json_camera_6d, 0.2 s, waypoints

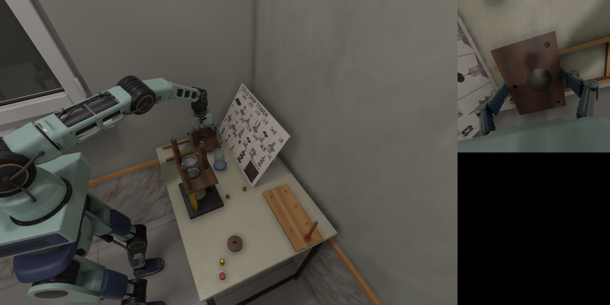R -127 -67 1216, 4 67 74, -92 31 -22, 121. Base. Camera 874, -4 -67 -74
{"arm": {"position": [-0.127, -0.067, 1.216], "rotation": [0.378, 0.678, -0.631, -0.925, 0.308, -0.223], "gripper": 0.121}, "base": [0.000, 0.000, 0.000]}

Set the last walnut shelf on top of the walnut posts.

{"arm": {"position": [-0.129, -0.095, 1.181], "rotation": [0.379, 0.679, -0.629, -0.925, 0.303, -0.229], "gripper": 0.112}, "base": [0.000, 0.000, 0.000]}
